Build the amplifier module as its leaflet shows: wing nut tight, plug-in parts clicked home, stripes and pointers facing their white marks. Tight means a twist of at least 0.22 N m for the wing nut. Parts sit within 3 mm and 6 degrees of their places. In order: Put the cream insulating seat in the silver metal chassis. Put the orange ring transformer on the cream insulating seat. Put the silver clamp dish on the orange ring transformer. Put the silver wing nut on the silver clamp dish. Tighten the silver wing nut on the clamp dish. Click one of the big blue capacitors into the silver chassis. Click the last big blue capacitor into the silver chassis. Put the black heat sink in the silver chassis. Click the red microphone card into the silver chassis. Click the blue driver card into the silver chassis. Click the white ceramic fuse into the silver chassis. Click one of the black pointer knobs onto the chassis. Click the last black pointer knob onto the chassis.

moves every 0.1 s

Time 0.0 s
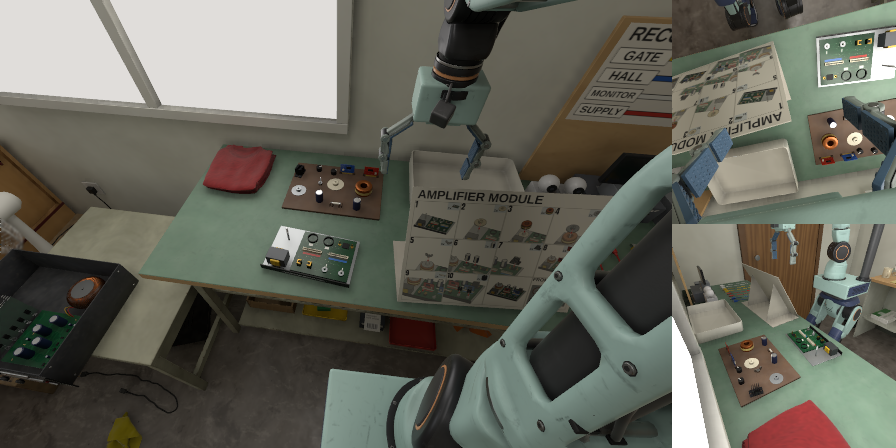C551 R543591358500600500401500510138e541500273

hold
B500501500
B501505500
B503509500
B504514500
B505519500
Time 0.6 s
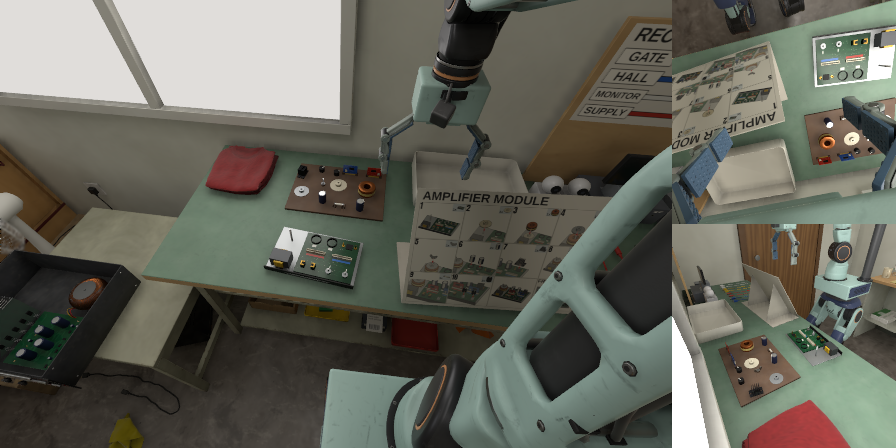C551 R543591358500600500401500510138e541500273

B506523500
B508526500
B508529501
B509532501
B509535500
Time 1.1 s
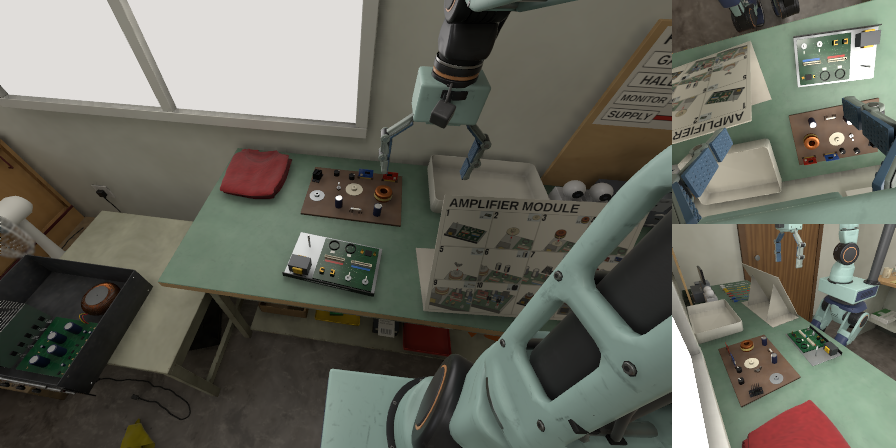C550 R543591358500600500401500510138e541500273

B510536500
B510537500
B511537500
B511537500
B510536501
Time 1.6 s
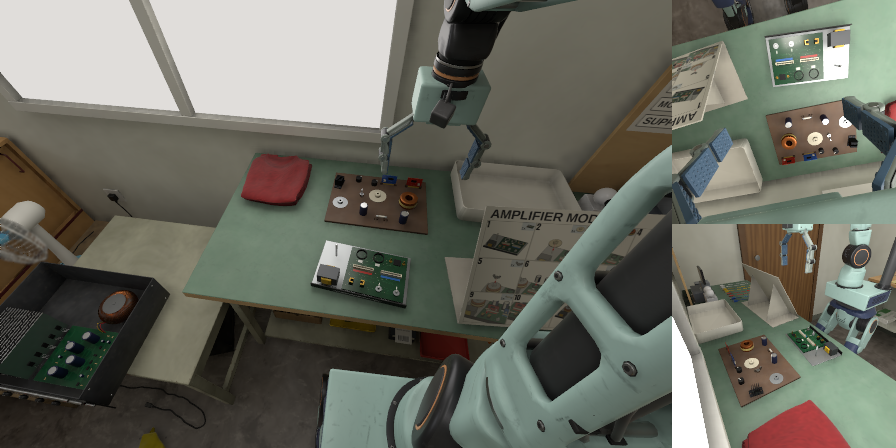C551 R543591358500600500401500510138e541500273

B509535501
B509534500
B509531500
B508527500
B507524500
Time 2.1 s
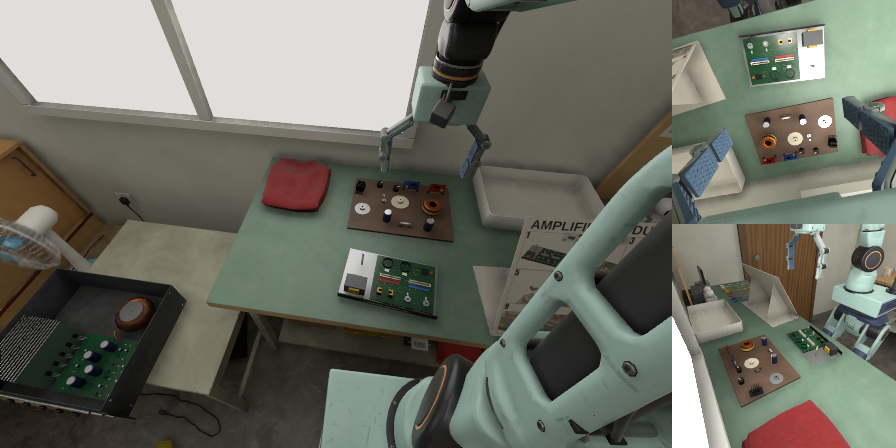C551 R543591358500600500401500510138e542500273

B505520500
B504516500
B503512500
B502507500
hold
